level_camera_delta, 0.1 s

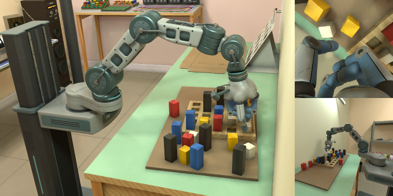R 289 577 1004, 17 98 -6, 33 0 94, 38, tips 0 -28 157, -16 0 128, 0 29 157, 22 0 96. Base. Camera 1536, -3 42 91, 100 7 0

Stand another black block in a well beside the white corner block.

R481488453499508497499i497500497m500500500r501500502 B500500500
